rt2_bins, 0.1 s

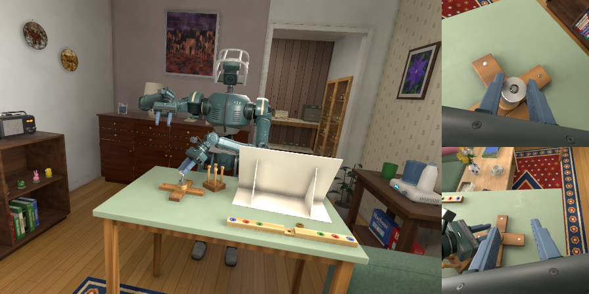R 465 -267 1093, 74 20 -64, 25 -97 -1, 44. L 533 -134 889, 51 -51 -69, -71 -71 -1, 32. Base. Camera 1493 161 1264, -96 -12 -24, -15 99 9

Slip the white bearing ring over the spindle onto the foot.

0 128 128 128 128 128 128 152 128 128 127 128 128 128 255 128 128 128
